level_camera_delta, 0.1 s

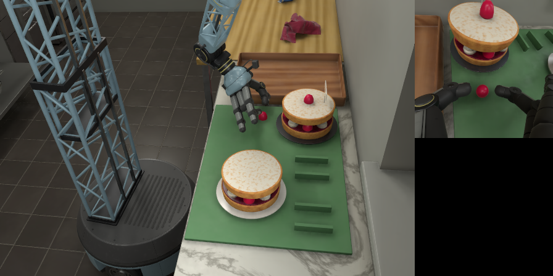R 118 901 1142, 61 70 -38, -42 -12 -90, 45, tips 0 -37 160, 30 124 158, 0 32 160, -30 121 160. Camera 955, -5 67 74, 100 8 0

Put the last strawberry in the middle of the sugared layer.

R501515497499500499492t500504499i500501498m500495500r500503497
